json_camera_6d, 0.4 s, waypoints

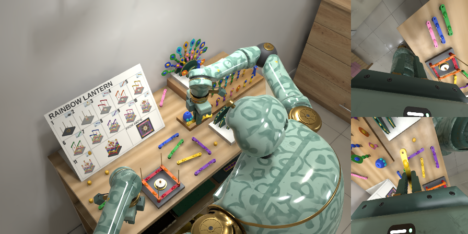R 84 9 1315, 0 65 76, 42 69 -59, 11. L -138 317 1093, -1 66 76, 12 -75 65, 22. Base. Camera 1166, 0 -65 -76
{"right": {"position": [0.084, 0.009, 1.315], "rotation": [0.906, -0.321, 0.276, 0.423, 0.688, -0.590], "gripper": 0.011}, "left": {"position": [-0.138, 0.317, 1.093], "rotation": [-0.993, -0.091, 0.071, 0.115, -0.749, 0.652], "gripper": 0.022}, "base": [0.000, 0.000, 0.000]}

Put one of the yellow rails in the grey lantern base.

{"right": {"position": [-0.026, 0.079, 1.236], "rotation": [0.817, -0.436, 0.377, 0.577, 0.618, -0.534], "gripper": 0.000}, "left": {"position": [-0.138, 0.317, 1.093], "rotation": [-0.993, -0.093, 0.072, 0.117, -0.748, 0.653], "gripper": 0.022}, "base": [0.000, 0.000, 0.000]}
